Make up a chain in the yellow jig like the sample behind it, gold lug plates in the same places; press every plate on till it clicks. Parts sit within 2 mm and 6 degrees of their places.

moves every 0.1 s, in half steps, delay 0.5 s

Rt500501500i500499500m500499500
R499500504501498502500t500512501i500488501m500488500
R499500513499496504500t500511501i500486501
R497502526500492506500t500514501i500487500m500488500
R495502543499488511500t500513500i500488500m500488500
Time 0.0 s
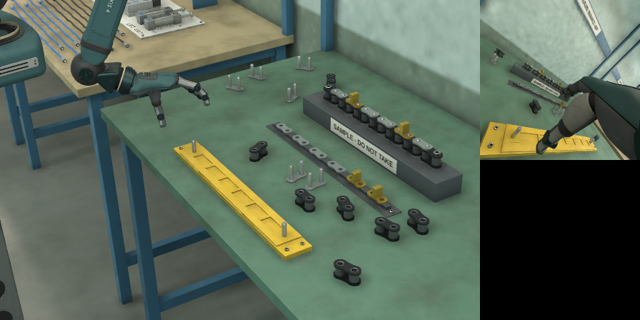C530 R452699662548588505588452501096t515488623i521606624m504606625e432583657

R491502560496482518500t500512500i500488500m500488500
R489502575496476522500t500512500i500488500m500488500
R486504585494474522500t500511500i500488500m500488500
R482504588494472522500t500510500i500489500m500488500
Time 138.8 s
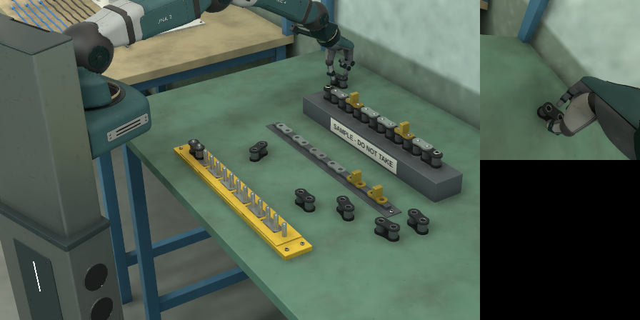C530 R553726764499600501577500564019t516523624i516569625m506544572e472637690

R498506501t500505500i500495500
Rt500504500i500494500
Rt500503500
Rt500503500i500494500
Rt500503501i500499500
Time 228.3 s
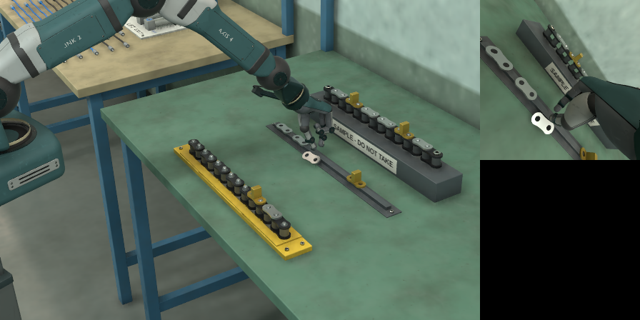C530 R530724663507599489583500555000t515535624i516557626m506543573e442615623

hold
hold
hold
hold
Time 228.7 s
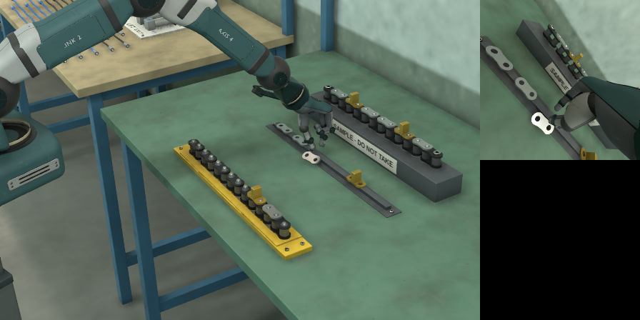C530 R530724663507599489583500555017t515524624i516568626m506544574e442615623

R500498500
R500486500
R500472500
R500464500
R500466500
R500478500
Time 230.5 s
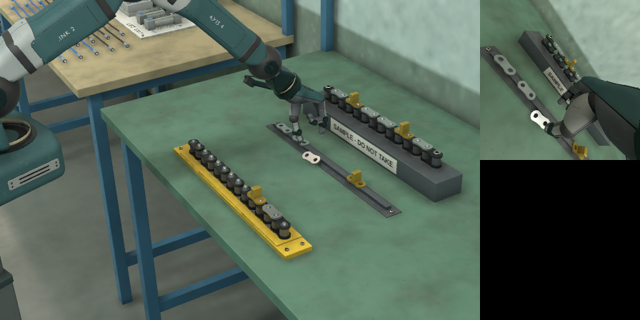C530 R524717661509599488582499557031t515515624i515578626m506544574e438607622

R428502480496492499500
R451502486
R471502491498498501500
R487500497
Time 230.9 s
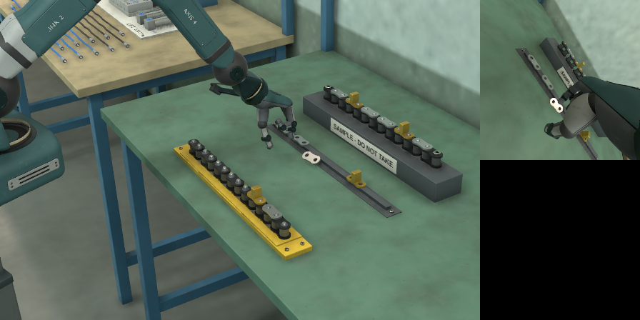C530 R502716655513598486578499563032t515515624i515579626m506544574e429593619

hold
hold
hold
B504500498
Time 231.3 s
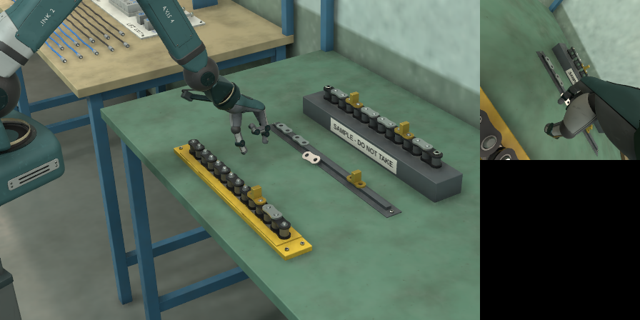C530 R492717652514598485575499566032t515515624i515579626m506544574e425589618

B515500492
B530500483
B545499476
R505504503 B555499471
B558498469
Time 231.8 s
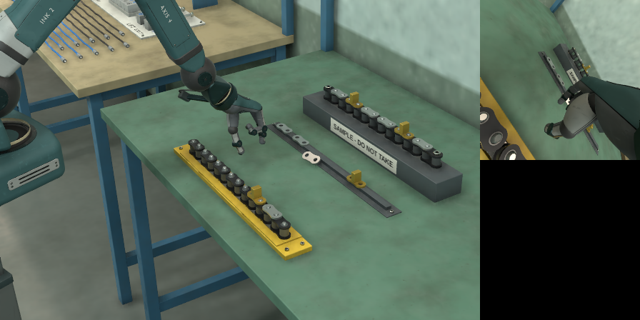C530 R491717652514598485575500566032t515515624i515579626m506544574e425588619

B556498469
B549499474
B537499482
B521500489
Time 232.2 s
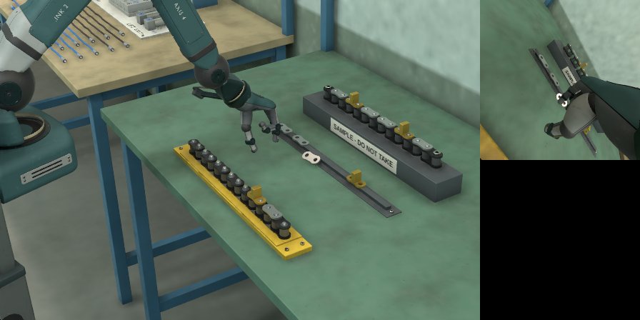C530 R504717654513598484579500562032t515515624i515579626m506544574e439588626

R495496497
hold
hold
hold
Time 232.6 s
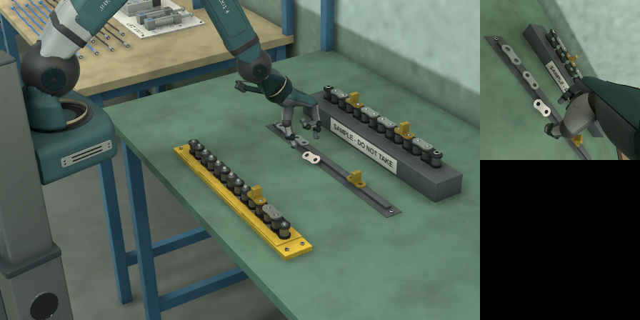C530 R524717657511598483583500556032t515515624i515579626m506544574e453588633

hold
hold
hold
hold
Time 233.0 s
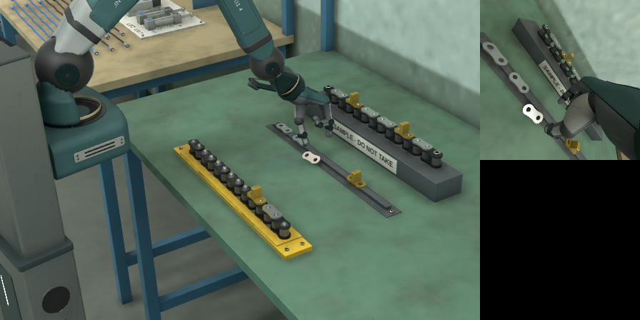C530 R528716658511598483584500554032t515515624i515579626m506544574e458588635

hold
R499500490500502500500
R498500478500504500500
R495500458500508500500
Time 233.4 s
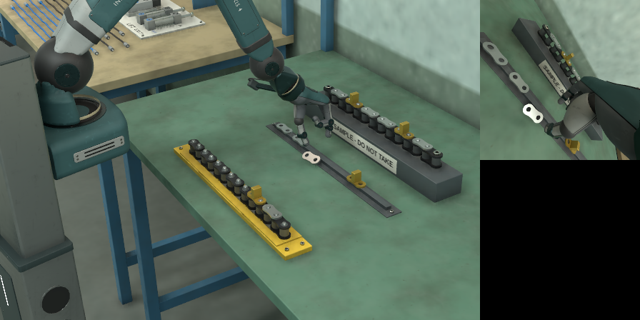C530 R528717658511598483584500554032t515515624i515579626m506544574e458588634

R493500438500512500500
R492500415500518500500
R491500397500522500500
R491500389500524500500
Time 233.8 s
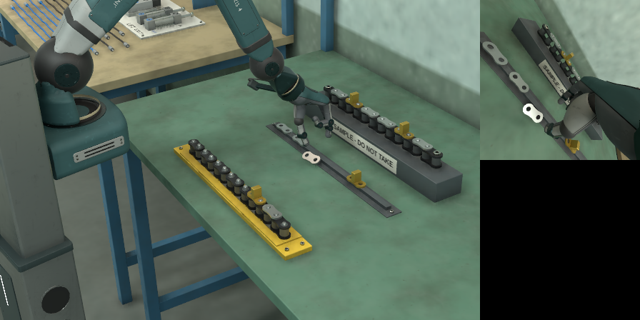C530 R528717656511598483584500553032t515515624i515579626m506544574e458588634

R490500387500524500500
R488500387498524501500
R489500385498524501500
R489500385500526500500
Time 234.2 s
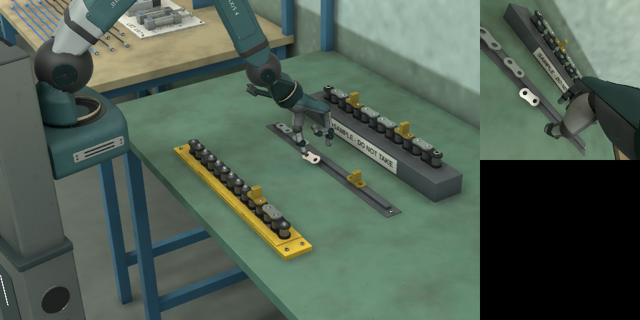C530 R527717645510598482589500546032t515515624i515579626m506544574e458587629

R490500387500526500500
R490500401498522501500
R490500418498518501500
R494500441498512501500
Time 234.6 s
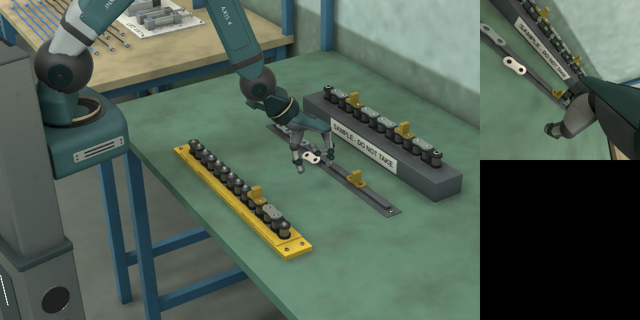C530 R525717623507598481595500531032t515515624i515579626m506544574e457585619

R496500462498508501500
R499500480
hold
R499500498500500500500
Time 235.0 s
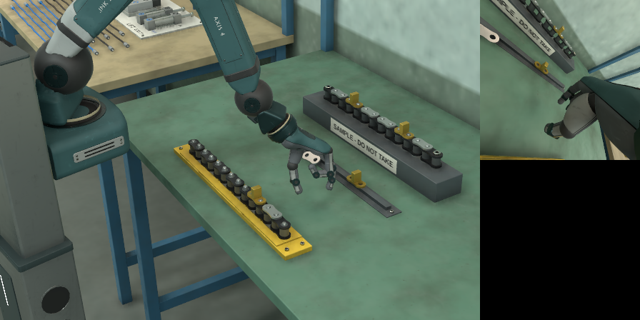C530 R522717602503598480599500514032t515515624i515579626m506544574e456584609

hold
B500500501
B502500509
B506500523
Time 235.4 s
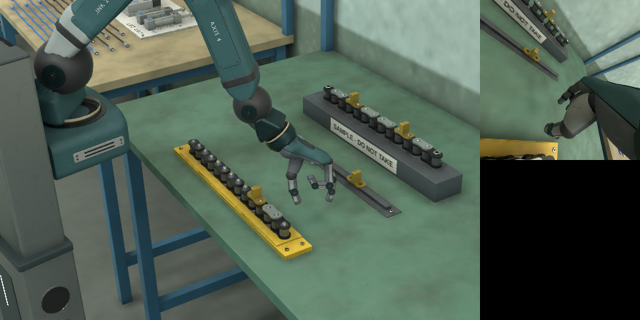C530 R522717593502598480600500507032t515515624i515579626m506544574e456584605

R501500502 B510500540
B513501553
R501500502 B515501564
B517501570
B518501573
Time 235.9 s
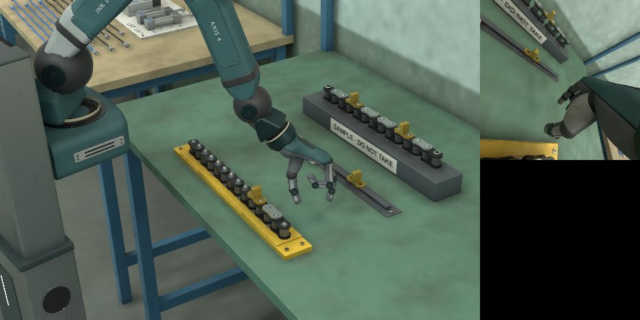C530 R522717597502598480600500510032t515515624i515579626m506544574e457584608

R501500502 B517501572
B516501566
B513501555
B510501541
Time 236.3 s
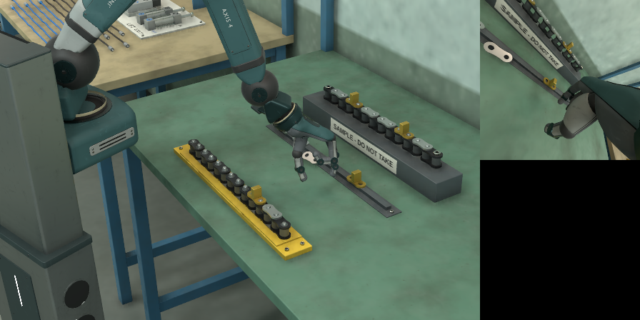C530 R527717625506598480596500527032t515515624i515579626m506544574e460584624

R499500498 B506500526
hold
R499500498
hold
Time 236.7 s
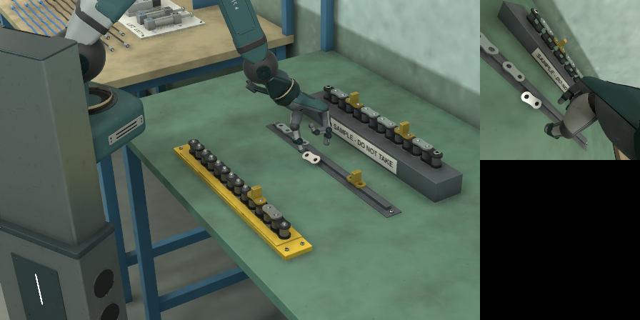C530 R526717656509598482589500545032t515515624i515579626m506544574e460584642

R500500500
hold
hold
R503500487500502500500
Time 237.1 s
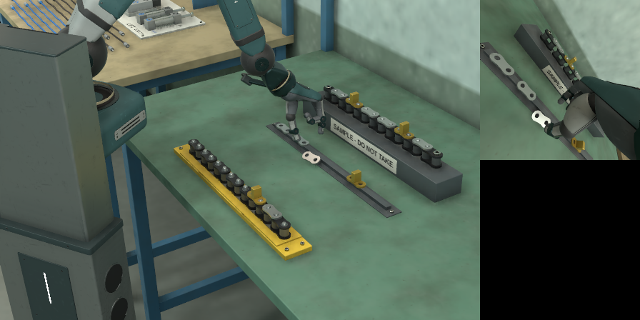C530 R524717663510598482587500549032t515515624i515579626m506544574e460584646

R504500470500506500500
R510500444500514500500
R513498420500520500500
R514498405500522500500
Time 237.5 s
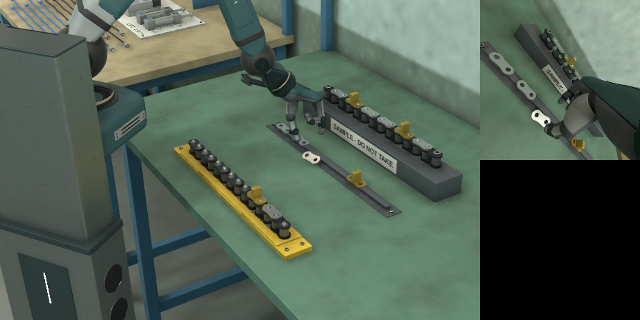C530 R524717662510598482587500549032t515515624i515579626m506544574e460584646

R514500405500522500500
R511500427500516500500
R508500452498510501500
R503500474
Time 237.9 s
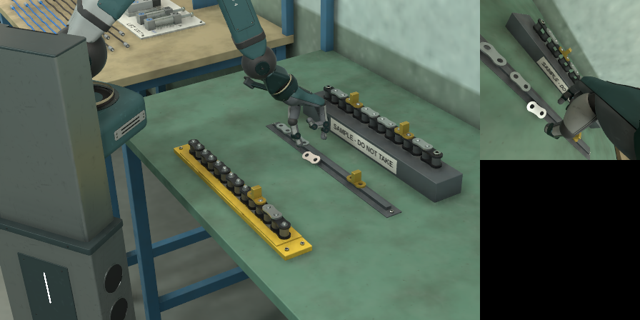C530 R526717654509598482590500543032t515515624i515579626m506544574e460584643

hold
hold
hold
B500500501
